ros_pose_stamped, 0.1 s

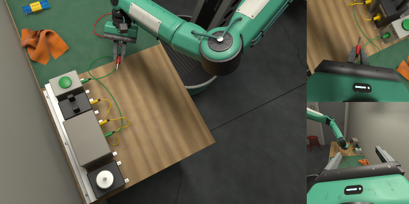R 410 -430 1218, 55 83 -8, 79 -48 38, 110. L 591 63 898, 43 41 -80, 69 -72 0, 15. Base. Camera 831 419 1706, -27 -17 -95, -77 63 11
right_pose: {position: {x: 0.4105, y: -0.4300, z: 1.2176}, orientation: {x: -0.566, y: -0.468, z: -0.649, w: 0.198}}
right_gripper: {position: 0.1100}
left_pose: {position: {x: 0.5907, y: 0.0629, z: 0.8984}, orientation: {x: -0.881, y: -0.354, z: -0.291, w: 0.117}}
left_gripper: {position: 0.0145}
base: {forward: 0.0000, left: 0.0000, turn_left: 0.000}

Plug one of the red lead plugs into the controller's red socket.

right_pose: {position: {x: 0.4105, y: -0.4297, z: 1.2176}, orientation: {x: -0.566, y: -0.468, z: -0.649, w: 0.198}}
left_pose: {position: {x: 0.6107, y: 0.1137, z: 0.9054}, orientation: {x: -0.906, y: -0.284, z: -0.299, w: 0.095}}
left_gripper: {position: 0.0000}
base: {forward: -0.0001, left: 0.0000, turn_left: 0.000}
